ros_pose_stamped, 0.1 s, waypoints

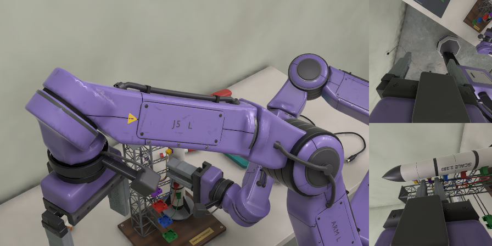R 551 46 216, 100 0 0, 0 0 -100, 22. L 368 470 562, 0 0 -100, 0 -100 0, 94. Camera 11 765 1132, 44 -62 -65, -82 -57 -1
right_pose: {position: {x: 0.5506, y: 0.0457, z: 0.2156}, orientation: {x: -0.498, y: 0.500, z: -0.501, w: 0.501}}
right_gripper: {position: 0.0218}
left_pose: {position: {x: 0.3678, y: 0.4702, z: 0.5621}, orientation: {x: -1.000, y: 0.001, z: 0.000, w: 0.000}}
left_gripper: {position: 0.0940}

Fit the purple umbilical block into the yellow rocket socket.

right_pose: {position: {x: 0.5284, y: 0.0427, z: 0.2156}, orientation: {x: -0.496, y: 0.503, z: -0.503, w: 0.498}}
left_pose: {position: {x: 0.3672, y: 0.4706, z: 0.5619}, orientation: {x: -1.000, y: 0.000, z: 0.000, w: 0.000}}
